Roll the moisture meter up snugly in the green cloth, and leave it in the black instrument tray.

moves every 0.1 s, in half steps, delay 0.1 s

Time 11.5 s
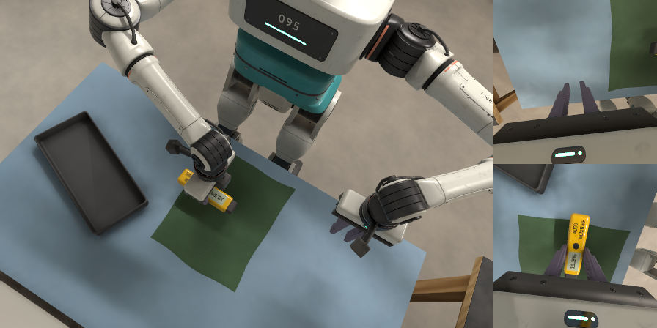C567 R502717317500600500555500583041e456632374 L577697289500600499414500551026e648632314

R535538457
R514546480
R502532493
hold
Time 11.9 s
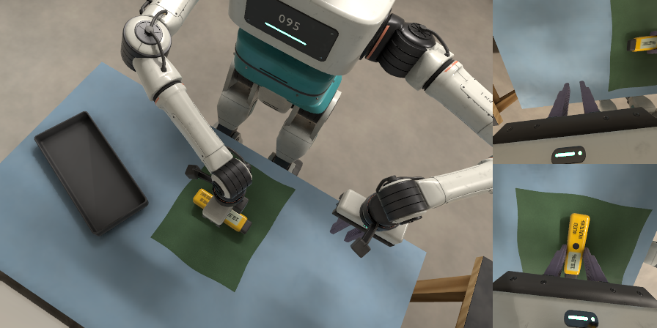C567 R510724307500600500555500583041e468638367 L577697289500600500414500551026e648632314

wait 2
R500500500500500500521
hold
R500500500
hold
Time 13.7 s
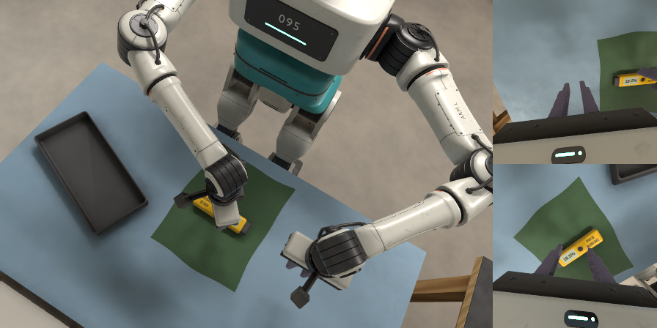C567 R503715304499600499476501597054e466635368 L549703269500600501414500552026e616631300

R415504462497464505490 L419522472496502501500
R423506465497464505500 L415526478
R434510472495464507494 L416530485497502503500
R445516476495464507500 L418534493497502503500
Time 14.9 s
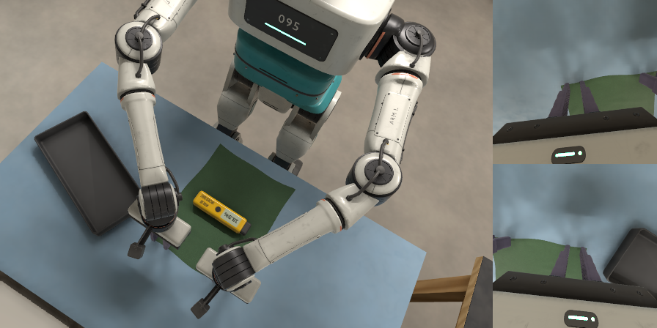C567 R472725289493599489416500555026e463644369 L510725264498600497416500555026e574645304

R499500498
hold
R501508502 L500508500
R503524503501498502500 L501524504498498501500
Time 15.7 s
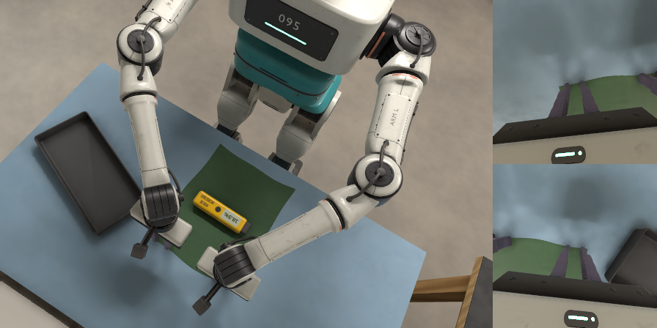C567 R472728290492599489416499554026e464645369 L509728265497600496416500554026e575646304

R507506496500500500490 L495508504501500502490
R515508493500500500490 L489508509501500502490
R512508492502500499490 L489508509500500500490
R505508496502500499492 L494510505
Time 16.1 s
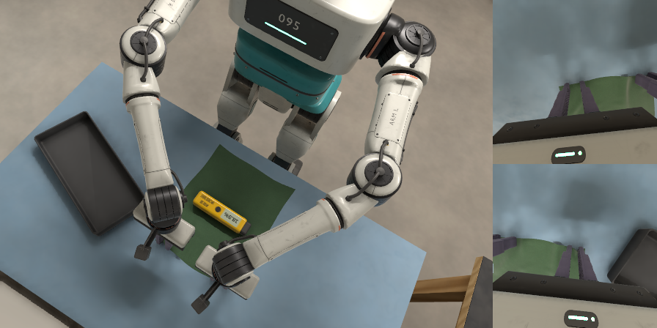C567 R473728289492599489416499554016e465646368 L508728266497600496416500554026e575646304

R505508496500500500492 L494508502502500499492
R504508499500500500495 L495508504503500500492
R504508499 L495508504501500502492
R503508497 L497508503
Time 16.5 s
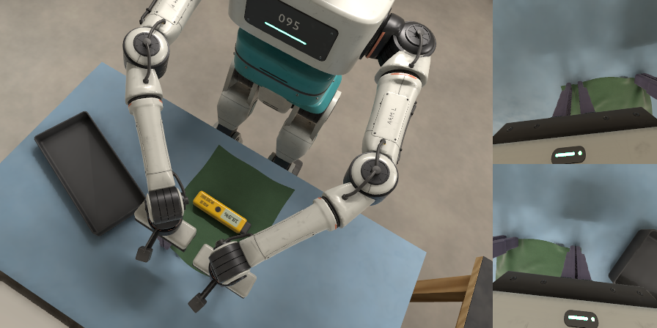C567 R474728288493599489416500554002e467646368 L507728267497600496415500553015e574647305

L497508503500500500495
R506508498 L495508504
L495510504
R506504498 L495506504
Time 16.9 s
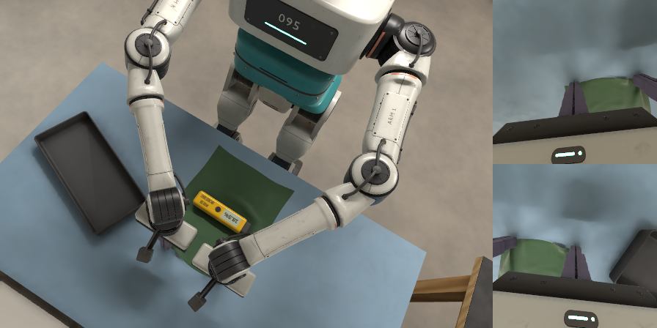C567 R475728288493599489416499554002e467646367 L507728267497600496415500553002e574646305

R507486502 L501488507
R507468505 L503470510
R502472506 L504472505
hold
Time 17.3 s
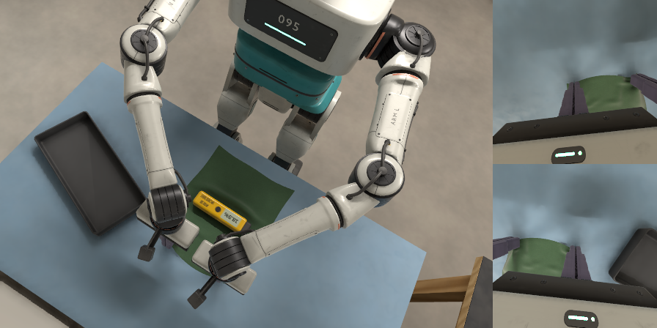C567 R476724288493599489416500554002e466644368 L507724268497600496415500553002e575645304

R500500500
hold
hold
R511478517493500504500 L510480518493502504500
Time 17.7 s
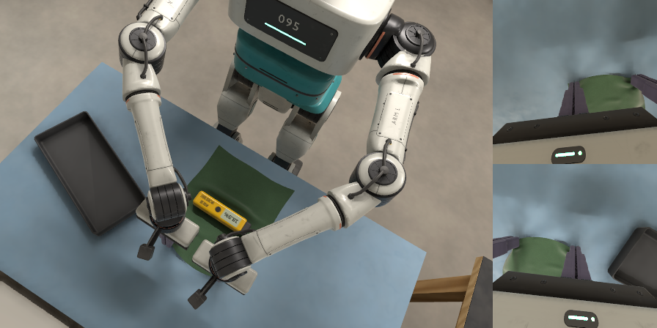C567 R476724289493599489416500554002e465643368 L507724268497600496415500553002e576644304

R523458533488500508500 L521458534487502509500
R529452546487500509500e448442534 L530450548483500511500e588450480
R538464560487500509500 L539462561483500511500e585460486
R544476573487500509500 L547476573485500510500e580470492
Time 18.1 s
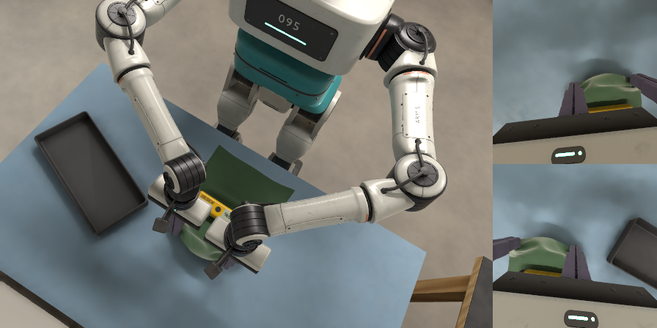C567 R481715296487597480416500554002e456635373 L512716276490598485416500554002e589637300

R550488581488498508500 L552486579485500510500
R552500582488500508500 L554498582482500510500
R552510579487500509500 L553508581482500510500
R548520575486500512500 L551520575483500511500
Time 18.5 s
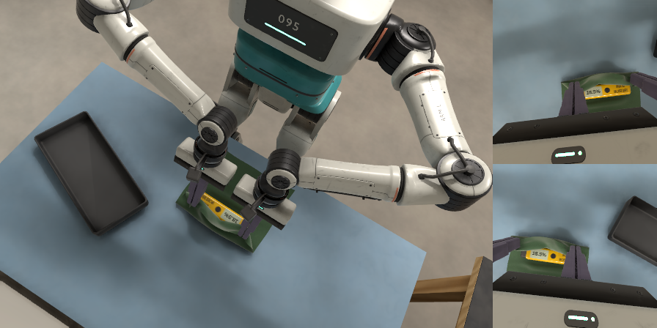C567 R492713314481593469416501554002e450626379 L523713294482594471416500554002e606632299

R538526557488500510500 L538528557483500511500
R524528537490500506524 L524528537487500509524
R510520518494500502500 L510516518
hold
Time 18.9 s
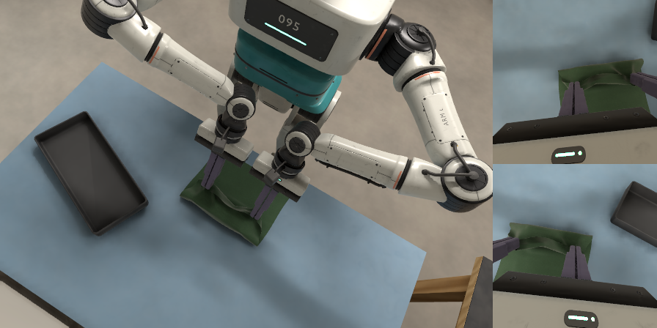C567 R499719325475588460415500553002e452627377 L530719305475588461416500554002e612636299

L500502500
L500502500500500500500
hold
R504496505503500497500 L504498505503500497500
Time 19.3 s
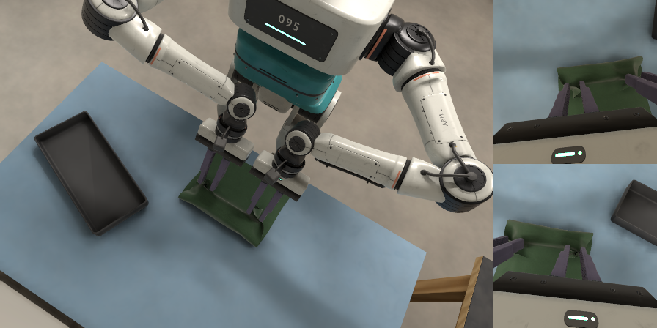C567 R499719325475588460415500553026e452627377 L530719305475588461416500554026e612637299

R515486527513500491500 L518486524513500491500
R526480552522500486500 L535478544522500486500
R534488571528500484500 L549486561527500482500
R539502583528500484500 L558504569528500481500
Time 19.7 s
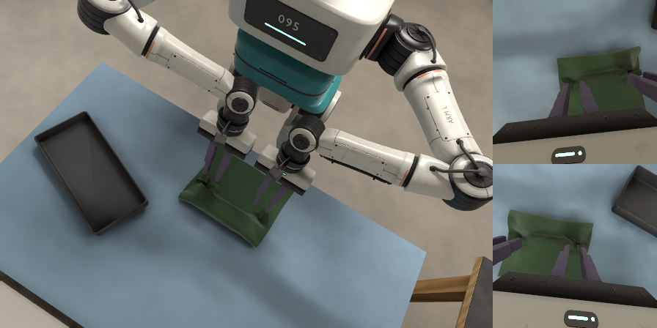C567 R503716333482594471415500553026e451625379 L536716312481594471416500554026e613634300

R540520584527500482500 L561520569528500481500
R535532575527500482500 L557532564527500482500e510506502
R527540556527500482500 L541540549527500482500e500514500
R518542537524500485500 L526540530524500485500e494522500
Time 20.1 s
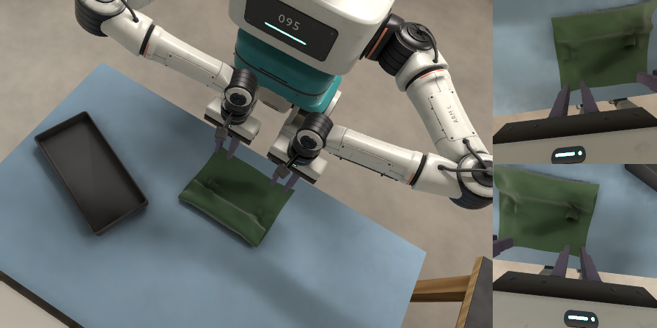C567 R511721350495599491415500553026e448629380 L548721327494600492416500554026e617634300

R508526519513500491500 L513524515513500491500
L504506505
hold
hold
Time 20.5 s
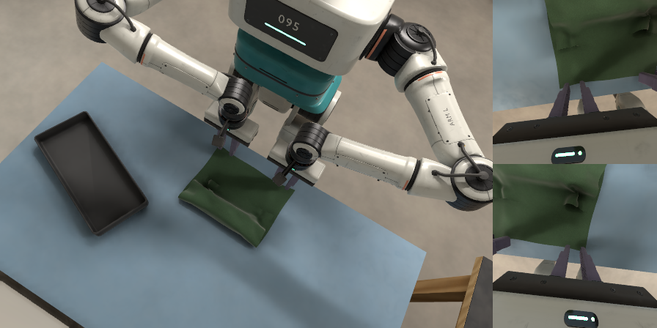C567 R512725354500600499415500553026e446634381 L551725330500600500416500554026e617637300

R499506496 L496508495
R499514496503500500500 L494514492
R500518497 L495518494
R500518500 L497518497
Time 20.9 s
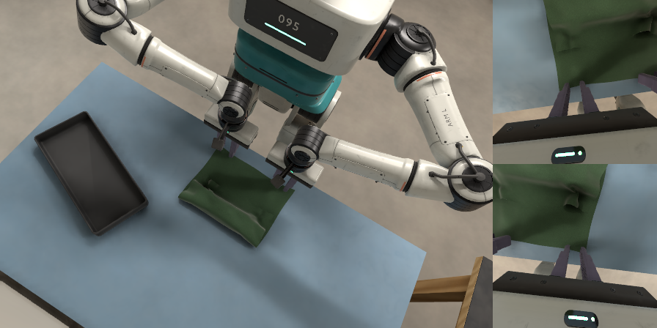C567 R512727353500600501415500553026e447635381 L550727329500600500416500554026e616638300

R500512500 L499512498
L500506500
hold
hold
R506504498500502500490 L493506504500500500490
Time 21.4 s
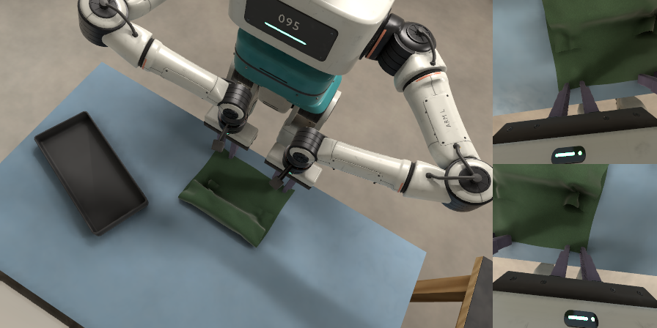C567 R512729353500600500415500553025e447636380 L550729328500600500416500554026e616639300

R512504492500502500490 L488506508500500500490
R512504492500500500490 L490506506500500500490
L495506504500500500491
R504504499502500499490 L497506503500500500492
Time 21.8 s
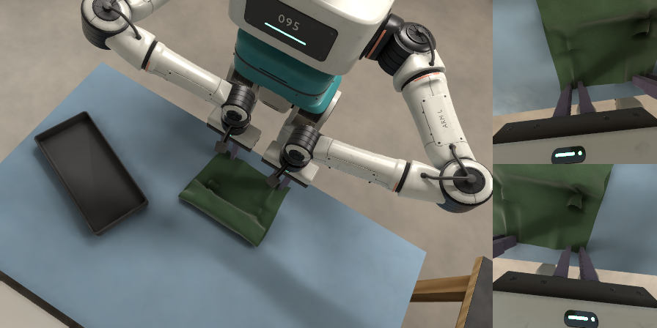C567 R514729352500600500416500554015e448637379 L548729330500600500416500554008e613639299

R503504497502500499492
R503504497500500500492 L497506503502500499495
R503504497500500500492
R503504500500500500495 L497506503
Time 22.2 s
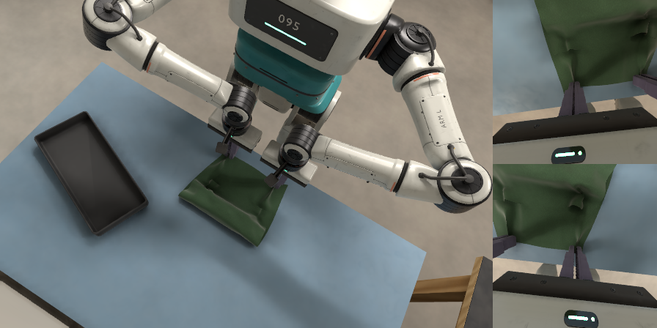C567 R515729352500600500416500554005e449637378 L547729330500600500416501554002e612639299

R504504499 L498506504
L498506504
R503500497 L497502503
R500484494 L496484498
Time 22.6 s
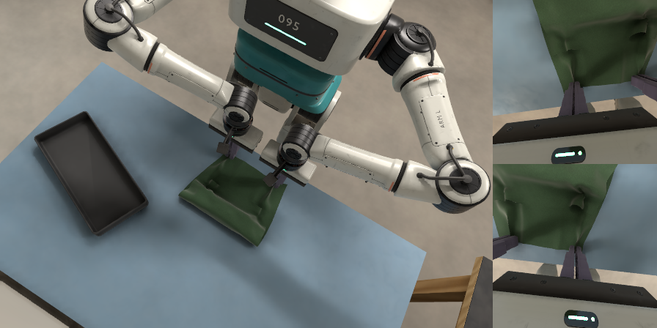C567 R515729351500600500416500554001e449637378 L547729330500600500416501554002e611639299

R496466493 L495466494
R496472495 L496472495
R499490498
L500500500
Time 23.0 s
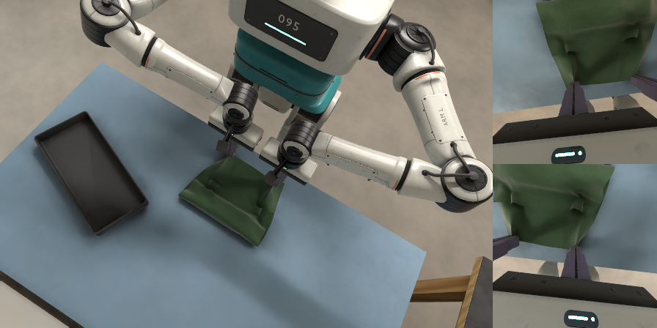C567 R515724350500600500416500554001e449634379 L546724329500600500416500554002e612637299

hold
hold
hold
R486466478502500499500 L486468478
R471432454 L471436454503500500500
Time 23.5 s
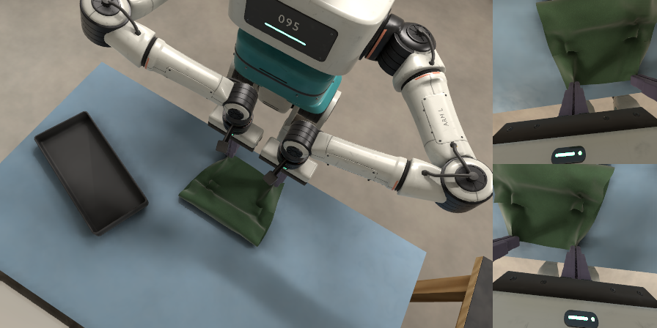C567 R515723350500600500416500554001e449634379 L546723329501600500416501554002e612637299

R461426441504500499500 L464428442504498499500
R460434437504500499500 L461436439503500497500e483464501
R456444430504500499500 L457448434
R451458424 L452460428502500499500
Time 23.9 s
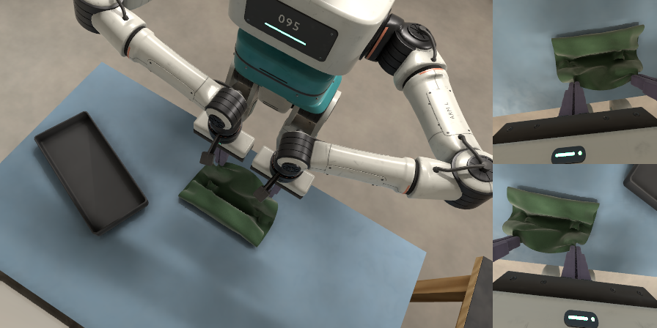C567 R506707336502600503416500554001e447628381 L537708316501600503416500554002e610630300

R448480421502500499500 L451478424
R446500418502500499500 L451498421502500499500
R448526421502500499500 L451524424502500499500
R452546425 L453544427502500499500
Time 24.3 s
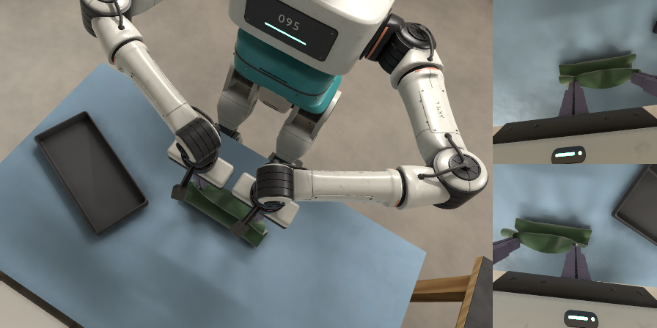C567 R495704319504600506416500554001e451629378 L527704299503600505416500554002e601629299

R456560430500500500500 L457556431
R458562436500500500500 L460560437500498500500
R466554448500500500500 L466552448
R473542460498500501524 L476540460499500498524
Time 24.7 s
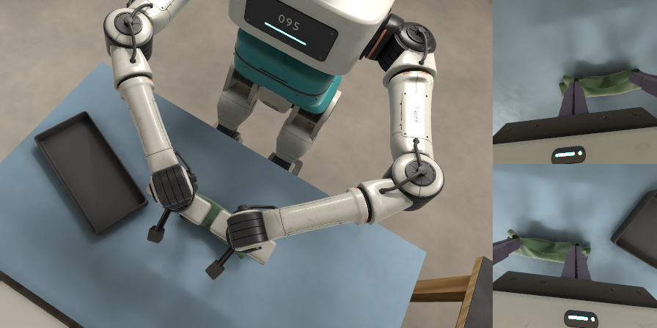C567 R486716304505600508416500554001e460638371 L517716285504600508415499553002e587636300

R486524478 L488522479
hold
hold
L500500500498500501500
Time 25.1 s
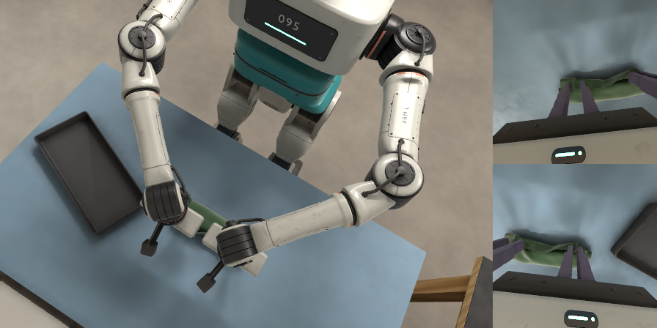C567 R483720300505600508416500554021e465642368 L515720281505600508416500553026e581640302

hold
R502498499500502500517 L503494500
R513476500498512501500 L518462500497498503500
R531456503495522504531 L538428502495498504500e558454488
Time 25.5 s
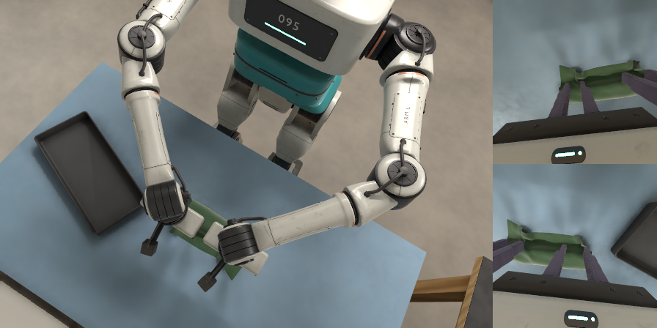C567 R483719300505600507417500555042e465642368 L516719281504600507415500553026e582640301

R555460506495530507500 L562426508497498503500e577450489
R576480509495532507516e513472494 L581442512498498501500
R593498510494530505500 L593458510498498501500
R593506510495534504500 L597468512498500501500
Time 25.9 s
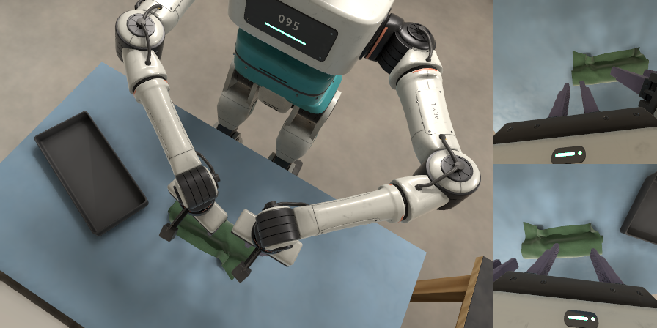C567 R497713301501600502431499572080e465636368 L530704283502600503415500552026e599630299

R559506508497562503500 L600476515498500501500
R520504502498592501500 L601480514
R500500500499604498500 L603484513499498498500
R499500498499606498500 L603488513
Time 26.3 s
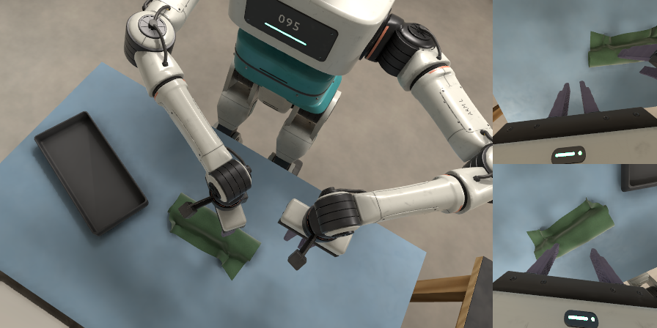C567 R507714303499600500478500598080e470634366 L552698286500600501414499552026e623628302

R500500500500606500500 L604490514500500500500
R500500500500600500500 L597492512500500500500
R500500500500562500500 L559498508
L518500503
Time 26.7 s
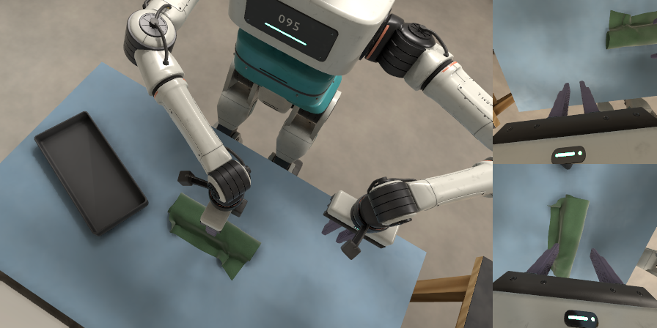C567 R507714303499600500550500586080e470633366 L574696289499600500414499551026e644631311

R498500501500502500500
R500500500
R500502497499500498500
R491514487499502498500
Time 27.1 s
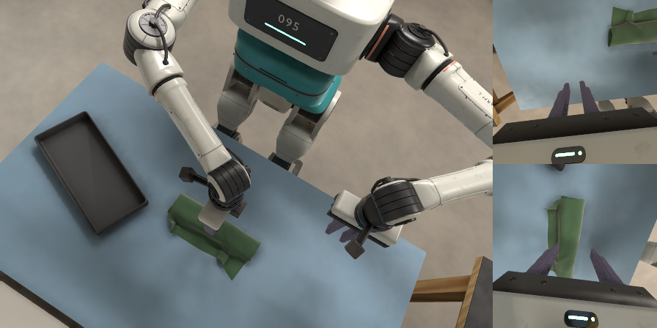C567 R507714303499600500554500584080e470633366 L574696289500600500414500551026e646631312

R482528476500504500500
R489542481500504500500
R498548491499504498500
R500544497
